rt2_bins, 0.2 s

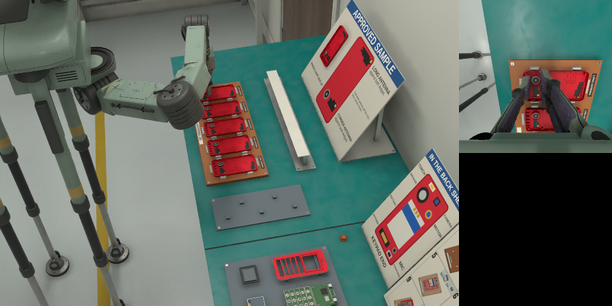R 539 111 35, 0 9 -100, 100 -1 0, 18. Base. Camera 423 -1399 1203, 9 71 -70, 98 -17 -5

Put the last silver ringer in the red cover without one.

0 128 128 129 128 128 128 217 128 128 128
